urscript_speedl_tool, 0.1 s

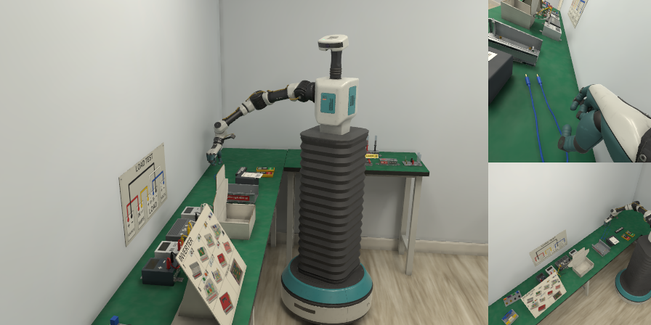R -177 836 2630, 10 98 -18, -53 -10 -84, 18, tips 17 24 106, 17 69 108, 7 44 74, -10 40 67, -21 39 60. Base. Camera 920, 0 30 96, 100 1 0

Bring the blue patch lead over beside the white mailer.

speedl(in_tool([-0.071, -0.132, 0.072, 0.10, -0.29, 0.00]), a=5)
rq_move(211)
set_thumb([-0.002, 0.020, 0.002])
set_index([0.000, 0.000, 0.000])
set_middle([0.000, 0.000, 0.000])
set_ring([0.000, 0.000, 0.000])
set_little([0.000, 0.000, 0.000])
set_base([0.000, 0.000, 0.00])
